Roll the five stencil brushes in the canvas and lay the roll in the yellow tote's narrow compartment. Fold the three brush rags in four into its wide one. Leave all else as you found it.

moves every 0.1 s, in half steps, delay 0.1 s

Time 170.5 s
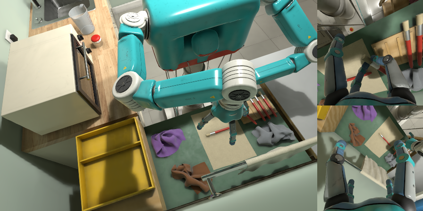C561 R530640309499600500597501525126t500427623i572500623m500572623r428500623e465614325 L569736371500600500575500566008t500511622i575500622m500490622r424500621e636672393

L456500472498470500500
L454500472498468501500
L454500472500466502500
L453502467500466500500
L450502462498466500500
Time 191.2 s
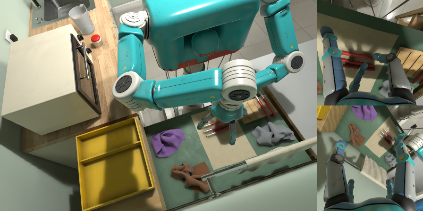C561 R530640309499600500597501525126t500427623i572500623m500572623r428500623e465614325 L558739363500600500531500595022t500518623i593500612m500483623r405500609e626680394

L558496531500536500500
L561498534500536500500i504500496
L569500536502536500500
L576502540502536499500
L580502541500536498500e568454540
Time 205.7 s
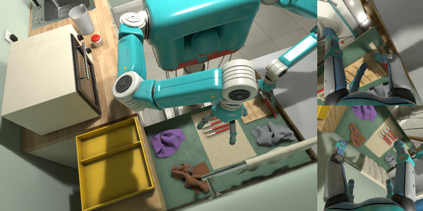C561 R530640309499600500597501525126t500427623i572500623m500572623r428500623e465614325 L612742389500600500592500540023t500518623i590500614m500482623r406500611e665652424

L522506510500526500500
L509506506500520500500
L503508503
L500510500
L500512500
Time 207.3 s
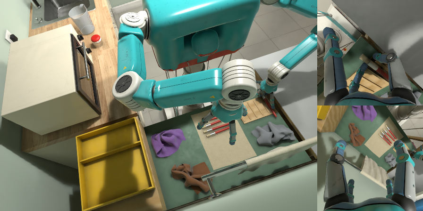C561 R530640309499600500597501525126t500427623i572500623m500572623r428500623e465614325 L615749390499600500596501527020t500517623i592500613m500483623r406500611e664653424

L501500502500500498500t500499499m500505500
Lm500506500r497500497
Lt500500499
Lm500506500
Lm500507499
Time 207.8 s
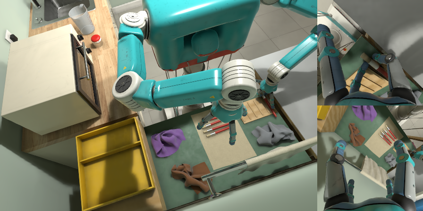C561 R530640309499600500597501525126t500427623i572500623m500572623r428500623e465614325 L615749390500600499596500527016t500516623i596500609m500486624r407500611e664653424

Lm500507499
Lm500508499
Lt500499499m500504498
Lt500491496i499500501m500515491r498500498
Lt500483490i496500503m500525481r501500500
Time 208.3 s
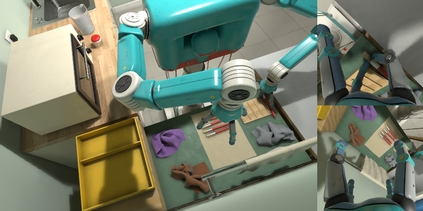C561 R530640309499600500597501525126t500427623i572500623m500572623r428500623e465614325 L615749390500600499596501527012t500516623i596500609m500491624r407500611e664653424

Lt500479487i494500505m500530476r503500503
Li494500505m500529477r504500503
Li495500504r505500504
Li495500504r506500504
Li495500504
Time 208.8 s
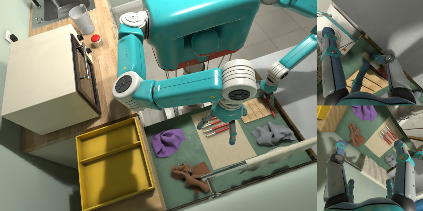C561 R530640309499600500597501525126t500427623i572500623m500572623r428500623e465614325 L615749390500600499596500527008t500514622i589500615m500492623r409500614e664654424

hold
Lr506500504
hold
hold
L500492502
L500482502
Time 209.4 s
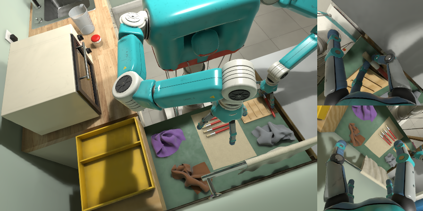C561 R530640309499600500597501525126t500427623i572500623m500572623r428500623e465614325 L615749391500600499596500527008t500514622i585500617m500492623r412500615e664653424

L498472500m500528478r506500504
L498468500r506500503
L500468500
L500468502r504500502
L500472502r505500503
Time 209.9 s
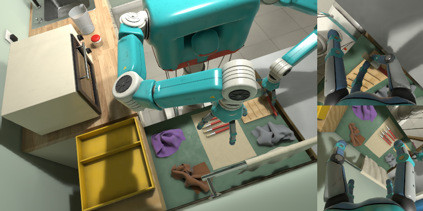C561 R530640309499600500597501525126t500427623i572500623m500572623r428500623e465614325 L615741390500600500596500527008t500514622i585500617m500492623r419500619e666648425

L500476500
hold
L500494502
hold
hold
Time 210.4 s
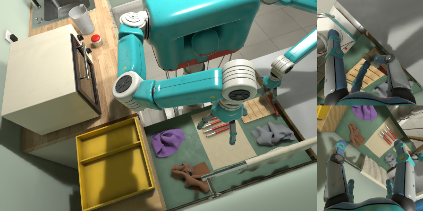C561 R530640309499600500597501525126t500427623i572500623m500572623r428500623e465614325 L615738390500600500596500527008t500514622i585500617m500492623r422500621e667646425

L479498493500494500500
L460496486500486500500
L453494484500484500500
L452494486500484500500
L451496483500482500500
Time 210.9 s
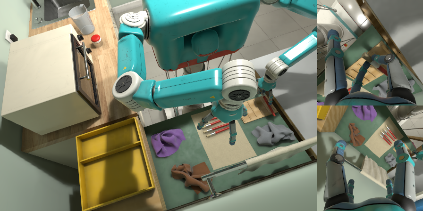C561 R530640309499600500597501525126t500427623i572500623m500572623r428500623e465614325 L606738387500600500593500537008t500514622i585500617m500492623r422500621e663653419

L451496483498480500500
L449496483498480500500
L447496482500480502500
L445496482500480502500
L442498483500478500500
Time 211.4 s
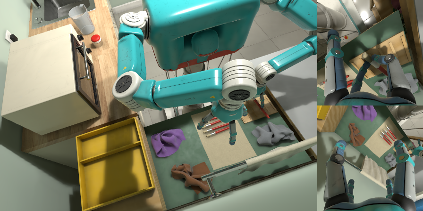C561 R530640309499600500597501525126t500427623i572500623m500572623r428500623e465614325 L590737381500600500583500556008t500514622i585500617m500492623r422500621e655664411

L439498480500476500500
L439496480500476500500e454534461
L439496480500476500500
L437498480500474500500
L435498481498470500500
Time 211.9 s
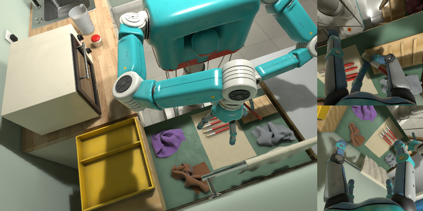C561 R530640309499600500597501525126t500427623i572500623m500572623r428500623e465614325 L575737376500600500569500573008t500514622i585500617m500492623r423500621e642674401

L433498481498468500500
L429500480498466500500
L425500479499462498500
L421500478499462498500
L419502477499462498500
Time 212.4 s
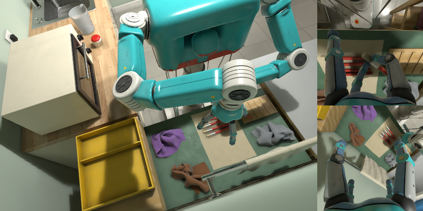C561 R530640309499600500597501525126t500427623i572500623m500572623r428500623e465614325 L555738370502600500540500592008t500514622i585500617m500492623r423500621e622684395

L423504478499462498500
L429504480499464498500t500480487m500527479r500500499
L432504483498464500500
L440506485498464500500
L448506487499466498500r502500501
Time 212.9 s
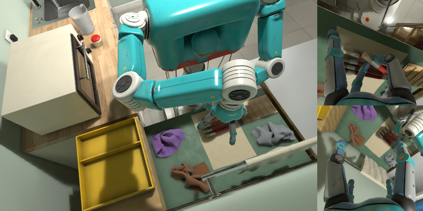C561 R530640309499600500597501525126t500427623i572500623m500572623r428500623e465614325 L535740364504600500505499600008t500513622i585500617m500492623r422500621e600689392

L457506489499466498500e449500497
L469506492498466500500
L479506495498470500500
L488508497498478500500
L494508499500484500500
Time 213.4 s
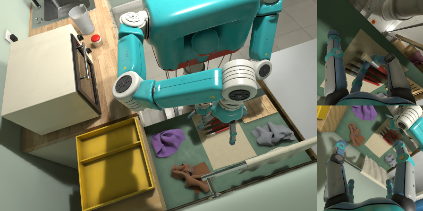C561 R530640309499600500597501525126t500427623i572500623m500572623r428500623e465614325 L527742362505600501475500597008t500513622i585500617m500492623r424500621e590690393

L498508501500492500500
L500512502
L501514502
L500514502
L500514500
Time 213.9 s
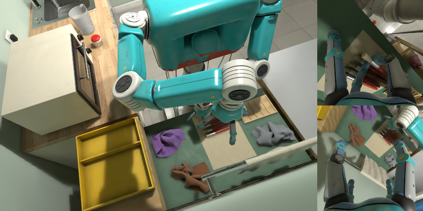C561 R530640309499600500597501525126t500427623i572500623m500572623r428500623e465614325 L527746362505600501473500596008t500513622i585500617m500492623r424500621e589690394

L500514500
L501516502
L501514502
L500508502
hold
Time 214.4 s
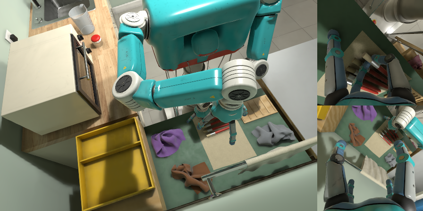C561 R530640309499600500597501525126t500427623i572500623m500572623r428500623e465614325 L527750362506600502473500596008t500514622i585500617m500492623r422500620e588691394

hold
hold
Lt500489494m500515491r501500501
Lt500501500m500501500r500500501
Lt500502500m500499500r501500500
Lt500502500m500498500r500500499
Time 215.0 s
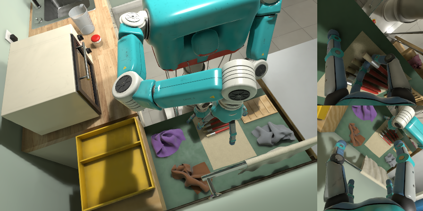C561 R530640309499600500597501525126t500427623i572500623m500572623r428500623e465614325 L527750362507600502473500596012t500516622i585500617m500491624r421500620e588691394

Lm500499499r501500500
hold
Lr502500501
hold
Lr503500502
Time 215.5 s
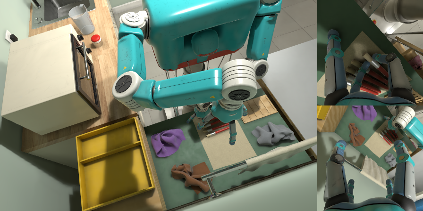C561 R530640309499600500597501525126t500427623i572500623m500572623r428500623e465614325 L527750362506600502473500596013t500516622i585500617m500490623r420500620e588691395

hold
Lr503500502
L500494500r504500502
L500486500
L500478502t500499500
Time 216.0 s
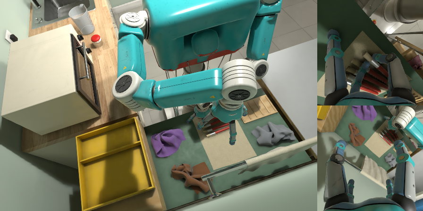C561 R530640309499600500597501525126t500427623i572500623m500572623r428500623e465614325 L527749361505600501473500596013t500516622i585500617m500490623r423500621e588691394

L500476502t500498500i503500498m500496500r495500497
L500476500i506500496r489500494
L500474500t500499501r489500493
L500480502m500497501r489500493
L500490502i503500497r490500493
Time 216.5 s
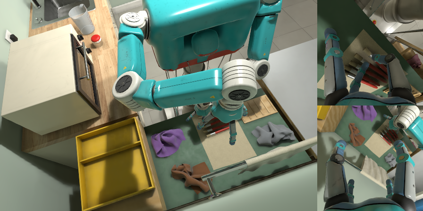C561 R530640309499600500597501525126t500427623i572500623m500572623r428500623e465614325 L527743362505600501473500596015t500515623i589500615m500486623r413500615e589690394

Li503500497r491500493
Li504500497
Lt500501500i504500497
Ri502500499r498500499 Lr497500497
Ri508500496r492500496 Li503500497r497500497
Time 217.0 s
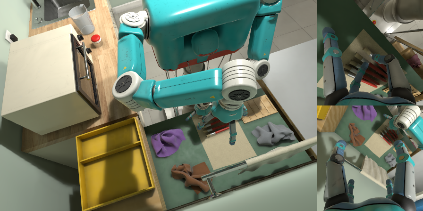C561 R530640309499600500597501525126t500427623i573500623m500572623r427500623e465614325 L527743362505600501473500596017t500515623i592500612m500485623r407500612e589690394

Ri516500491r484500491 Li503500497
Ri516500491r484500491 Li503500497
Ri514500491r486500491 Li505500496
Ri510500493r490500493
Ri508500494r492500494
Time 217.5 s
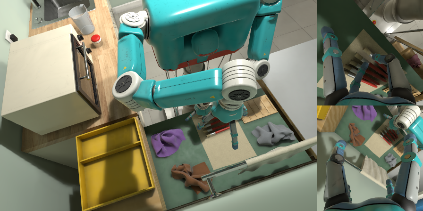C561 R530640309499600500597501525126t500427623i591500613m500572623r409500613e465614325 L527743362505600501473500596017t500516623i594500611m500485623r407500612e589690394

hold
hold
R495518513500492500500t500508500m500492500e486506498 L514496508t500504500m500496500
R490538522500482500500t500512500m500488500e474504497 L529494514
R489546526500480500500t500512500m500489500e468502498 L535494515t500503500
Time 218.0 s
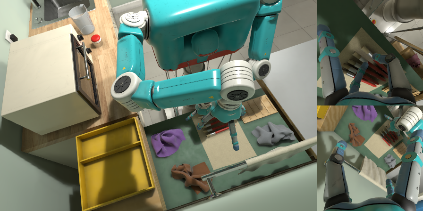C561 R529645311499600500595501531119t500434624i596500608m500566624r404500608e462614324 L530743363505600501473500596022t500518623i596500609m500483623r407500612e593691395

R489546526500480500500t500509499m500490499e467494500 L535496515500498502500
R489548528500478500500t500507500m500490500e469496500 L535496515
R488548530500476500500t500505500m500489500e473510499 L537496516
R486552529500476500500t500505500m500488500 L539494516
R486556529500476500500t500506500m500489500 L539496516500502502500
